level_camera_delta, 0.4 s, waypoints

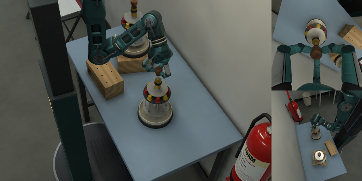R 109 1198 1042, 0 100 1, -53 -1 85, 26, tips 0 -23 136, 18 11 136, -17 10 136. Base. Camera 1503, 1 79 62, 100 -1 0

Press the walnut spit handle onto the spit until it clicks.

R499501495499502500485t500510494i485491489m515491489
